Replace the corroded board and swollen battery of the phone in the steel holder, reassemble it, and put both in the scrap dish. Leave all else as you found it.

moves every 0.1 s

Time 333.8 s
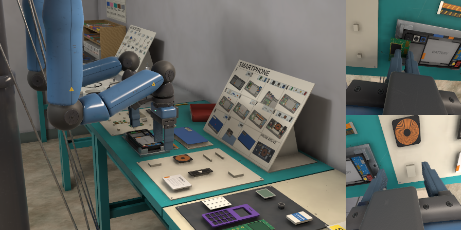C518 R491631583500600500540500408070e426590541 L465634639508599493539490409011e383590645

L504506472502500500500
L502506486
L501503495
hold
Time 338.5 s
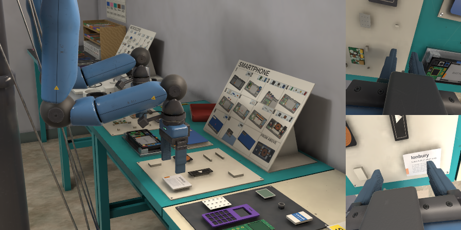C518 R499635549499600501540501408088e420589545 L469634664500600499540499408027e392590645

R508507464 L506502557
R504510481 L505504552
R502506493 L504508537
L502511520
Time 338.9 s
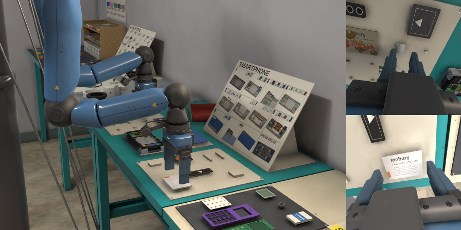C518 R501638541499600500540500408088e422590547 L471636682499600499540499408027e400590649

R500500499 L501507508
hold
L500500499
hold
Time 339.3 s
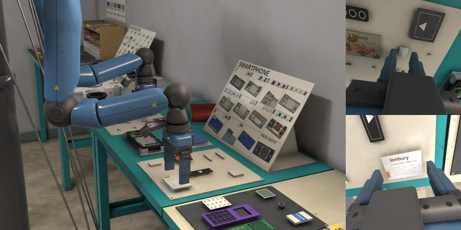C518 R501638541500600500540500408088e422590547 L471638684499600500540500408027e400590650

hold
hold
R500502501 L500502500
R500506501 L500506500501501499500
R500509501 L500509500
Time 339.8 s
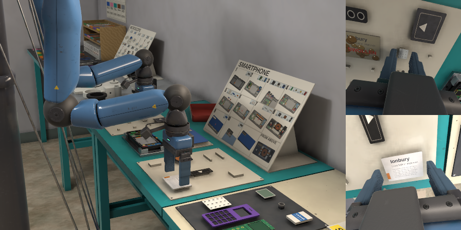C518 R501639541500600500540500408088e422590547 L471640684500600500539500408027e400590650

R500509500 L500510499500500500500
R500507500 L500508500
R500505500 L500505500
hold
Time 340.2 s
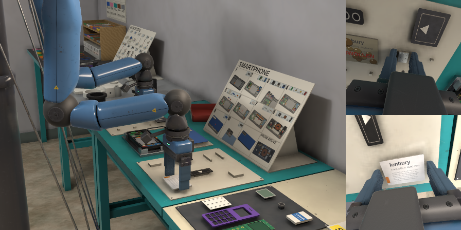C518 R501642541499600500540500408088e421590547 L471643684500600500540500408027e399590649

hold
hold
R500500500500500499497 L500500500500500500497
hold
hold
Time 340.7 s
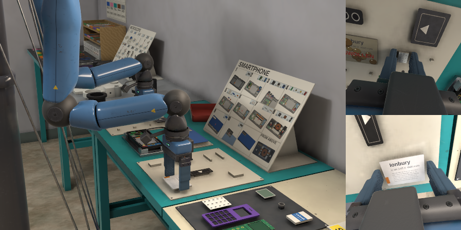C518 R501643541500600500540500408088e421590547 L471643684500600500540500408027e399590649

hold
R500500500500500500497 L500499500500500500497
hold
R500499500500500500497 L500500500500500500497
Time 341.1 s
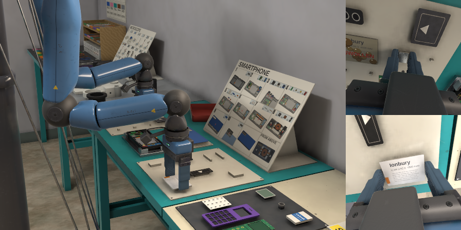C518 R501643541500600500540500408079e421590547 L471643684500600500540500408019e399590649

L500500500
R500500500500500500497 L500500500500500500497
hold
R500499500 L500499500
R500498500 L500498500
R500495501 L500494499
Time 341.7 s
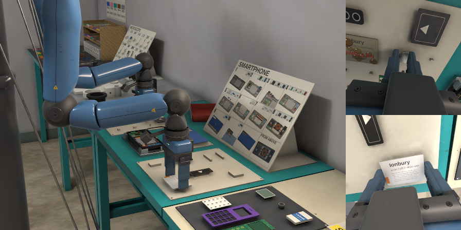C518 R501642541500600500540500408078e421590547 L471643684500600500540500408018e399590649

R500490501 L500489497
R498485509 L498485486
R494481524 L497481469
R491483536 L496484455
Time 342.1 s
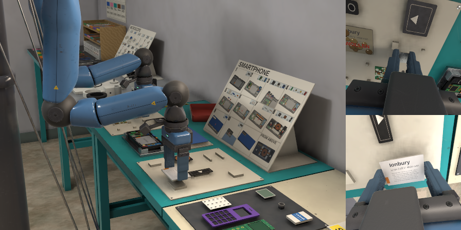C518 R500636547500600499540499408078e420590546 L471636677500600500540500408018e397590648

R490491542 L495492447
R489497546 L495497444
R489498547501500501500 L495499443
R489496546 L495501444
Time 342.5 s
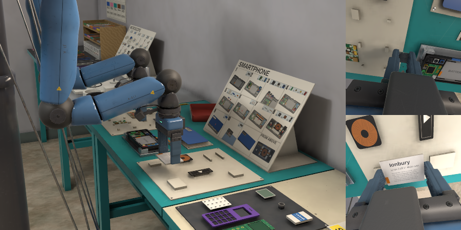C518 R495633564501600499540499408078e420589542 L469634656500600501540501408018e391590645

R490495545 L495502447
R491495538 L496504457
R494495526 L498507472
R497497514 L499507486
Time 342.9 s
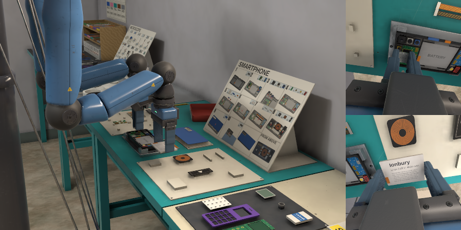C518 R491631581500600499540499408078e425590541 L468635636500600501540501408018e389590645

R499499505 L500504495
L500501499
hold
hold
